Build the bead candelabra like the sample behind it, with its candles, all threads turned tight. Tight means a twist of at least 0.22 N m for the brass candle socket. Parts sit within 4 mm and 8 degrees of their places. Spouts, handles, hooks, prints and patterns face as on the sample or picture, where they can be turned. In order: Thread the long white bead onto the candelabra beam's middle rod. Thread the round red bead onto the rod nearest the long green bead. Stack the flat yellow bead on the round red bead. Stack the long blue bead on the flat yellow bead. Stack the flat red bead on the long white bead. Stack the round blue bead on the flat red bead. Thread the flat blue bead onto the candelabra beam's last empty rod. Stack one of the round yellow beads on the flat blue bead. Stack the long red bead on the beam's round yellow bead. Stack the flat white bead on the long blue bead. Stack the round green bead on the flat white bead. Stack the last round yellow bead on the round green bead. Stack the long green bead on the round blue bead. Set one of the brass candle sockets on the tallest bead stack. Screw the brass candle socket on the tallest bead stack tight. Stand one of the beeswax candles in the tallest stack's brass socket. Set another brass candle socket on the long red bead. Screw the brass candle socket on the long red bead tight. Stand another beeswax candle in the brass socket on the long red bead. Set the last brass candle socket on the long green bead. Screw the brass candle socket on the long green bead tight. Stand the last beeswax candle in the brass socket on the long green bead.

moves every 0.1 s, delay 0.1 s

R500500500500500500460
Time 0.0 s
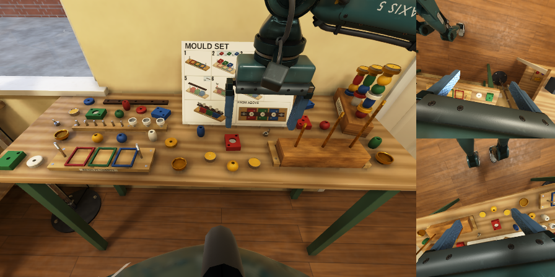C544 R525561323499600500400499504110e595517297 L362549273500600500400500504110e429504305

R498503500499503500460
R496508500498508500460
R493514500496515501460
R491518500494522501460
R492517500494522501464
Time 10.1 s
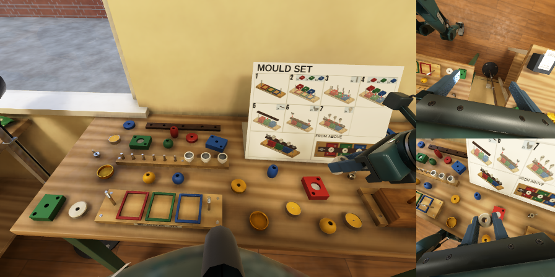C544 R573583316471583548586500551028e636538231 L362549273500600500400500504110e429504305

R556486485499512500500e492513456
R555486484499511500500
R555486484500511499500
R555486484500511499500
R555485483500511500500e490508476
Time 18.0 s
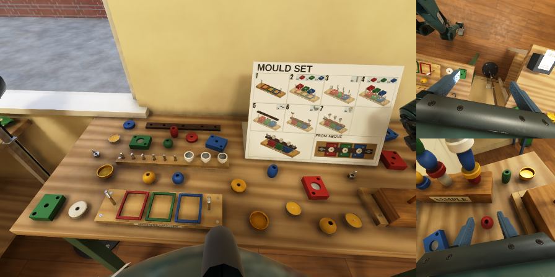C544 R668610345568573495492500400051e621548276 L362549273500600500400500504110e429504305

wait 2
R500502501
R501504501
R501509502
R501512502
R500515501
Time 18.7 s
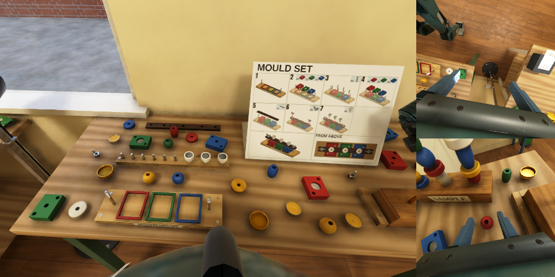C544 R668612345568573494492500400051e621549277 L362549273500600500400500504110e429504305

R500516500
R500515500
R500512500
R500508500
R500504501
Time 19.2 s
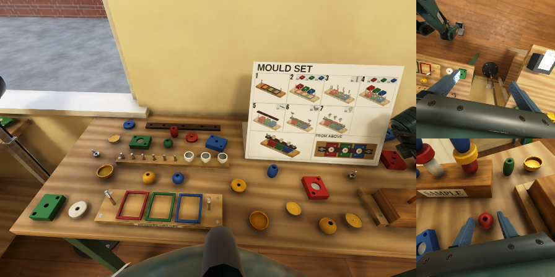C544 R668619345568573494492500400051e618552279 L362549273500600500400500504110e429504305

R500502500
hold
R500500500500500500478
R500500500
hold
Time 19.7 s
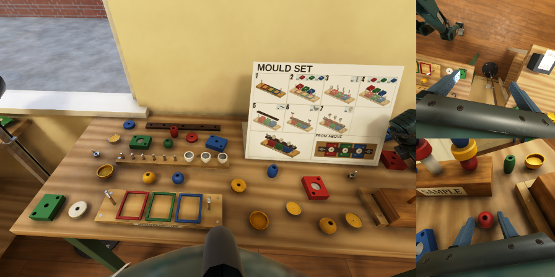C544 R668620345568573494492500400049e618553279 L362549273500600500400500504110e429504305

hold
hold
hold
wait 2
R500491500
R500480499e507487495
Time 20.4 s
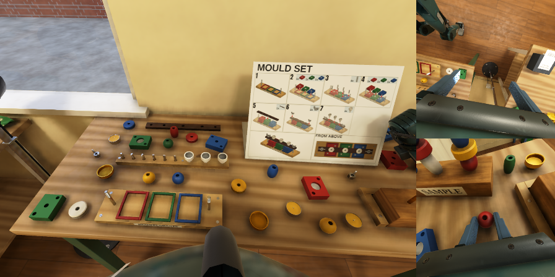C544 R668620345568573494492500400035e618553279 L362549273500600500400500504110e429504305

R500465498501497500500e514477488
R500454496500494500500e518474480
R500447492500490500500e522475470
R499448488500486500500
R499452484500480500500
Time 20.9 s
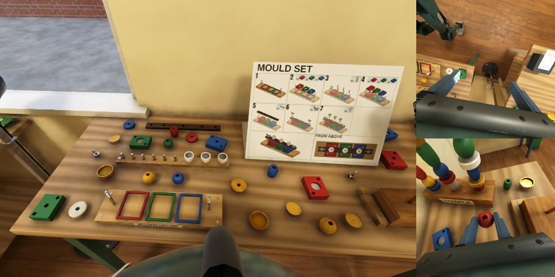C544 R668599343568573502503500400035e626543271 L362549273500600500400500504110e429504305

R498457481500476500500
R497460479499474501500
R496461477499474501500
R495462475500474500500
R494462473500474500500
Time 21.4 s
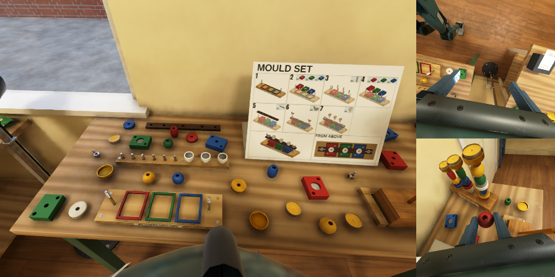C544 R666577332561573531545500411035e635537243 L362549273500600500400500504110e429504305

R494462471500475500500
R494464469499476501500
R495470465499476501500
R495476460500475501500e489515454
R496484456500475500500e486517455
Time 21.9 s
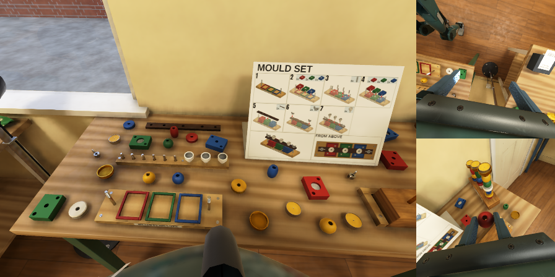C544 R663559315542573554579500439035e635540217 L362549273500600500400500504110e429504305

R497492455500476500500e484517460
R499500463500478500500e485515468
R500507474500482500500e488512478
R502511489499489500500e495506492
R503511499499494500500
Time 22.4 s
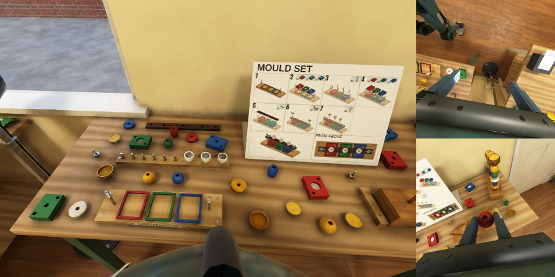C544 R663557297519572566596500472035e627548197 L362549273500600500400500504110e429504305

R502508503499498500500
hold
hold
hold
hold
R501500504
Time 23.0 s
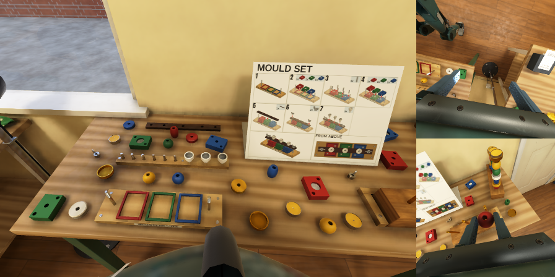C544 R663560297517573566597500475035e627549197 L362549273500600500400500504110e429504305

R503500509
R504500516
R505501521
R505502521
R505503517
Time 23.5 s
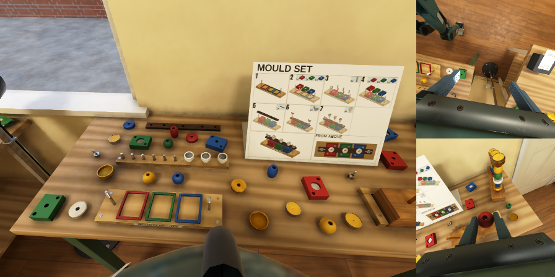C544 R665560305517573566597500475035e630547202 L362549273500600500400500504110e429504305

R503506509
R501508503
R500510500
R500511500
R500514500e498505496
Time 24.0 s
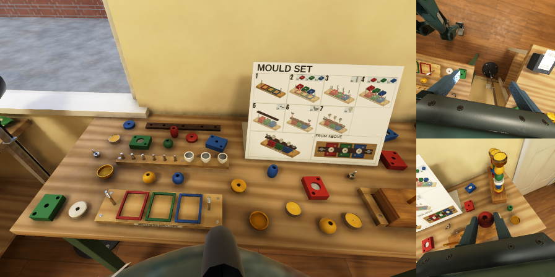C544 R666564308517573566597500474035e631545205 L362549273500600500400500504110e429504305

R500519499
R500526500
R500533500
R500537500
R500538499e498505497
